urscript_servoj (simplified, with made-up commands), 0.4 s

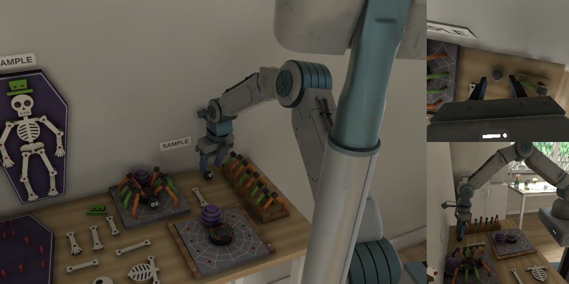R joints -1 51 18 80 -16 39 -7, 696 146 51, 19 11 -98, 48 -88 -1, 50. Torso joints 502. Base. Camera -430 365 846, 83 -17 -52, -18 -98 2
servoj([-0.0100, 0.8985, 0.3127, 1.3977, -0.2734, 0.6797, -0.1234])
rq_move(140)
set_torso([0.502])
set_base([0.000, 0.000, 0.0000])

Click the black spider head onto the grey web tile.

servoj([-0.0247, 0.9532, 0.3001, 1.3673, -0.2810, 0.6545, -0.1195])
rq_move(159)
